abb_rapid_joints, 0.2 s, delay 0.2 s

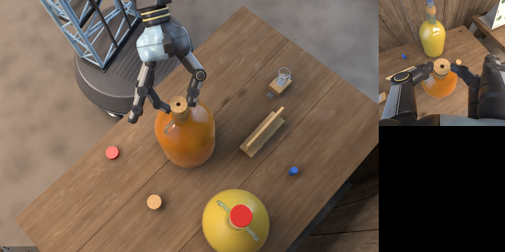R joints 67 35 43 139 37 -49 52, 578 -359 1024, 54 -56 -63, -71 -71 3, 33, tips 0 -29 175, 30 106 172, 0 27 177, -30 95 176. Torso joints 569. Camera 801 -588 1758, -22 24 -94, 87 50 -7
MoveAbsJ [67.0,35.3,43.4,138.7,37.3,-49.3,52.2], vmax, fine, tool0;
g_MoveTo 33.4;
Set_thumb [0.0,-29.3,175.5];
Set_index [30.3,106.0,171.6];
Set_middle [0.0,27.4,177.4];
Set_ring [-30.3,95.0,176.4];
Set_torso [569.3];

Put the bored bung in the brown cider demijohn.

MoveAbsJ [66.1,38.5,42.2,138.4,35.3,-51.9,53.0], vmax, fine, tool0;
g_MoveTo 18.7;
Set_thumb [0.0,1.2,162.8];
Set_index [30.3,108.0,170.6];
Set_middle [0.0,-16.5,155.6];
Set_ring [-30.3,95.6,176.0];
